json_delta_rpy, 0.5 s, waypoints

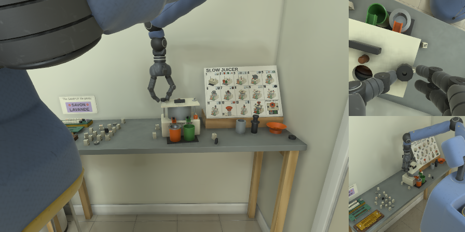R 788 -156 201, 0 0 -100, -50 86 0, 31, tips 0 -28 177, 15 25 178, -15 26 178. Base. Camera -116 -451 426, 91 23 -33, 24 -97 -4

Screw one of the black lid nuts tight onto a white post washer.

{"arm": {"position": {"x": -5.5, "y": -19.8, "z": 0.0}, "rotation": {"roll": 0.0, "pitch": 0.2, "yaw": -0.1}, "grip": 0.19, "thumb": {"thumb_x": 0.0, "thumb_y": 3.1, "thumb_z": -0.7}, "index": {"index_x": 0.0, "index_y": -0.4, "index_z": -0.1}, "middle": {"middle_x": 0.0, "middle_y": -1.0, "middle_z": -0.4}}}
